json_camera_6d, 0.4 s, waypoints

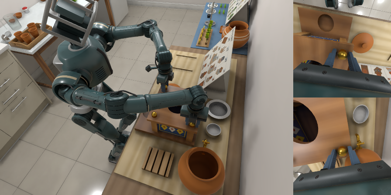R 214 122 860, 10 63 77, 94 21 -29, 36. L 103 -58 1024, 9 63 77, 41 -73 54, 36. Base. Camera 955, -9 -62 -78
{"right": {"position": [0.214, 0.122, 0.860], "rotation": [0.338, -0.752, 0.566, 0.936, 0.205, -0.286], "gripper": 0.036}, "left": {"position": [0.103, -0.058, 1.024], "rotation": [-0.907, -0.265, 0.326, 0.409, -0.732, 0.545], "gripper": 0.036}, "base": [0.000, 0.000, 0.000]}

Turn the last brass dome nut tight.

{"right": {"position": [0.214, 0.123, 0.860], "rotation": [-0.581, -0.593, 0.557, 0.807, -0.506, 0.304], "gripper": 0.036}, "left": {"position": [0.102, -0.058, 1.024], "rotation": [-0.847, 0.461, -0.264, -0.522, -0.626, 0.580], "gripper": 0.036}, "base": [0.000, 0.000, 0.000]}
